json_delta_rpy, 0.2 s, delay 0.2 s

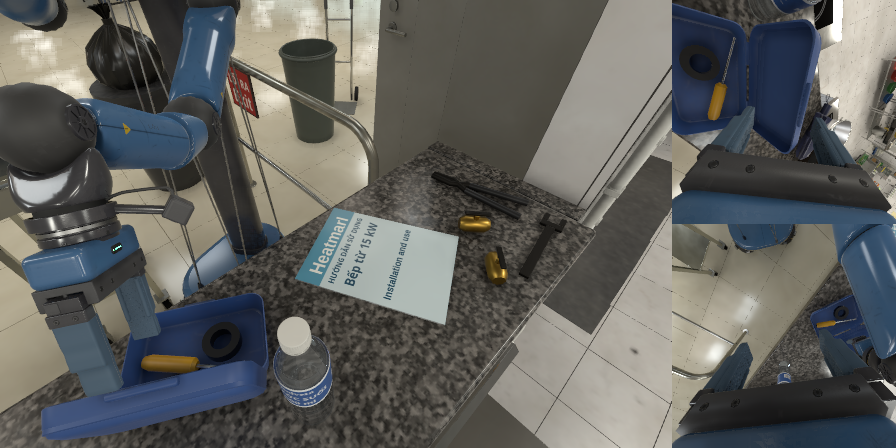R 631 98 1407, 0 0 -100, 0 100 0, 94. L 814 318 1213, 50 17 -85, 82 21 53, 80. Camera 940 556 1538, -69 -7 -72, -6 100 -3

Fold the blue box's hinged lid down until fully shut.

{"left": {"position": {"x": 0.0, "y": 1.0, "z": -0.8}, "rotation": {"roll": -0.2, "pitch": 0.2, "yaw": 0.1}}}
